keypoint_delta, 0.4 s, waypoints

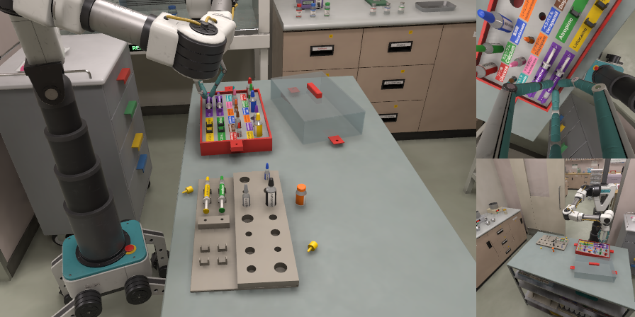R -117 551 1161, -1 100 -1, -100 -1 -7, 11, tips 0 -11 200, 10 6 200, -11 7 200. Base. Camera 629, -2 57 82, 100 4 0

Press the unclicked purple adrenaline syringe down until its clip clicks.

R500506500489499501512499503t500508500i492496500m508495500 B500500500
